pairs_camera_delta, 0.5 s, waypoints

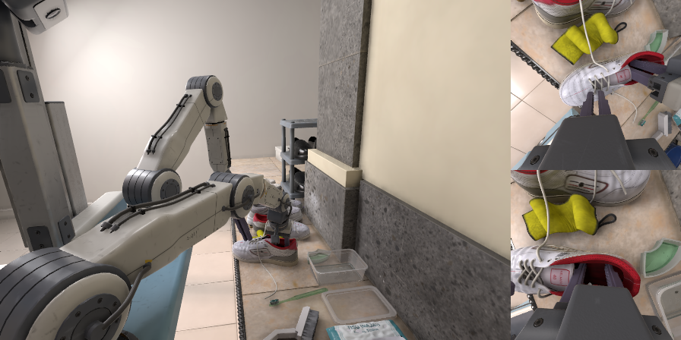R 95 299 937, 10 83 55, 95 8 -30, 35. L -29 249 935, 37 90 22, 81 -19 -56, 8. Camera 579, -3 -96 -27

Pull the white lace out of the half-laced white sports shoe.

R: position x=+0 y=+6 z=+0 rotation rx=+0.2 ry=-0.2 rz=+0.7 grip=+6 | L: position x=+8 y=+5 z=+12 rotation rx=+0.3 ry=+5.9 rz=+1.7 grip=+1
